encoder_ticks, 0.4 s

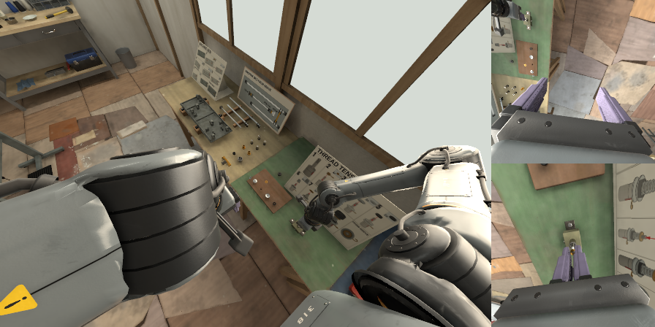R joints 8 79 -64 130 -48 -41 -59, 171 -335 87, 0 0 -100, 0 -100 0, 9. L joints 139 7 -104 117 -59 39 -155, 319 -31 490, 0 0 -100, 0 100 0, 94. Torso joints 622. Base. Camera 214 -40 879, 41 -30 -86, -60 -80 0
2142,2950,1325,3524,1500,1583,1373,9,3626,2129,861,3381,1382,2492,284,94,622,0,0,2048

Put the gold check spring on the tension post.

2134,2936,1319,3505,1519,1578,1352,9,3626,2129,861,3381,1382,2492,284,94,622,0,0,2048
